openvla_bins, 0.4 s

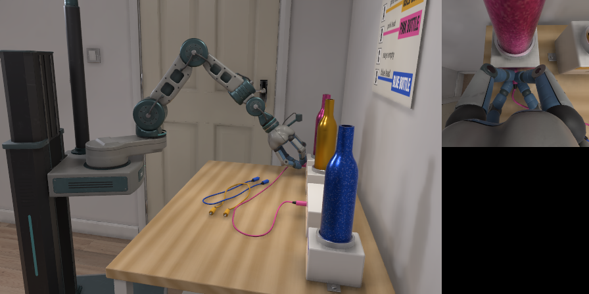R 291 56 1284, 64 77 3, -68 58 -44, 10, tips 0 -11 153, 7 0 151, 0 17 156, -18 0 157. Base. Camera 409, 2 -97 -24

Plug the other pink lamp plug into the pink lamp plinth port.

128 128 128 128 128 128 18 128 122 131 137 128 132 128 137 133 119 128 133 128 128 128
